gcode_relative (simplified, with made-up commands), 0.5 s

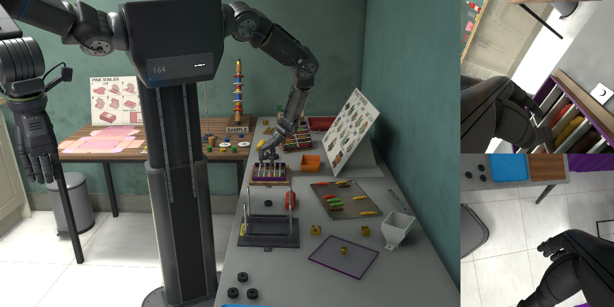R 420 -359 445, -70 -12 -71, 70 13 -71, 81, tips 13 -10 103, 18 89 104, 3 90 105, -11 90 102, -24 88 86. L -150 392 47, 22 -11 -97, 52 86 2, 9, tips 13 -24 105, 13 -55 106, 5 -37 62, -8 -34 55, -18 -33 49. Base. Camera 1219 -265 716, -87 32 -37, 36 93 -6

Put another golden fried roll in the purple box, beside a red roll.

T1 G91 G1 X-0.3 Y-0.1 Z0.1
T2 G91 G1 X46.0 Y21.5 Z48.9 A3.6 B2.1 C-9.0 S9.2
T2 M100 (little) 0.8 0.1 1.4
